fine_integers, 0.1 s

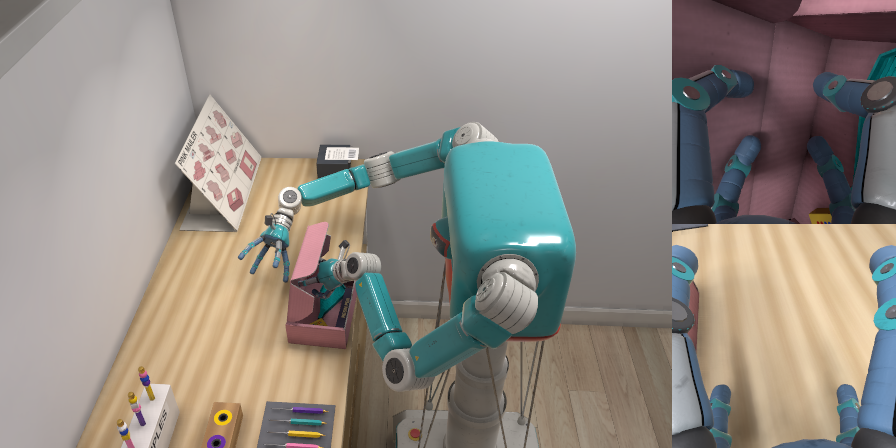R 610 -108 954, 28 87 -41, 59 -49 -64, 126, tips 0 -73 123, 73 0 123, 0 73 123, -73 0 123. L 477 -85 933, 69 -39 -61, -64 -71 -28, 55, tips 0 34 123, 35 0 123, 0 -34 123, -34 0 123. Base. Camera 268 1186 2196, 8 -76 -64, -100 -6 -5
60967,-10785,95399,-20039,-4911,-6982,12610,0,-7274,12299,7262,0,12314,0,7282,12285,-7310,0,12274,47713,-8514,93273,25011,-11621,13612,5513,0,3449,12311,3506,0,12307,0,-3404,12287,-3426,0,12267,0,0,0

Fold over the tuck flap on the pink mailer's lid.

60949,-10789,95358,-20036,-4920,-6994,12610,0,-7357,12277,7302,0,12280,0,7282,12288,-7320,0,12266,49103,-8451,93314,25393,-11157,13755,5700,0,3394,12292,3473,0,12301,0,-3544,12322,-3378,0,12242,18,0,-4
